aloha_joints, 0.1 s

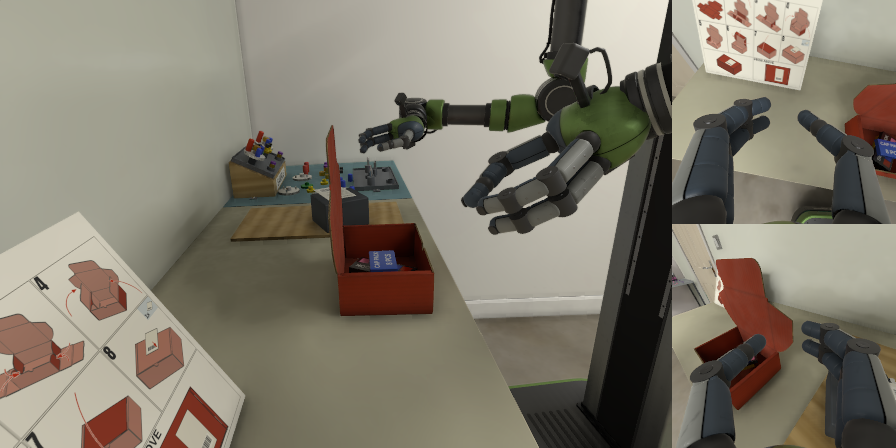R joints 25 -8 100 83 -101 7, 517 -172 227, 80 57 -18, 58 -82 0, 39, tips 0 -29 145, 12 27 146, -12 28 147. L joints 46 -5 118 68 -100 43, 508 397 270, 84 0 -54, 0 -100 1, 30, tips 0 24 145, 12 -23 146, -12 -23 146. Torso joints 748. Base. Camera 679 760 399, -7 -93 -35, -99 9 -6
[0.801, -0.081, 2.052, 1.184, -1.738, 0.751, 0.24, 0.000, 0.024, 0.145, 0.012, -0.023, 0.146, -0.012, -0.023, 0.146, 0.444, -0.148, 1.748, 1.441, -1.766, 0.114, 0.31, 0.000, -0.029, 0.145, 0.012, 0.027, 0.146, -0.012, 0.028, 0.147, 0.748, 0.000, 0.000, 0.000]

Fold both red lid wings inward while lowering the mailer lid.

[0.801, -0.085, 2.059, 1.184, -1.738, 0.752, 0.24, 0.000, 0.023, 0.146, 0.012, -0.023, 0.146, -0.012, -0.023, 0.146, 0.449, -0.149, 1.749, 1.443, -1.770, 0.114, 0.32, 0.000, -0.029, 0.145, 0.012, 0.028, 0.146, -0.012, 0.028, 0.147, 0.748, 0.000, 0.000, 0.000]
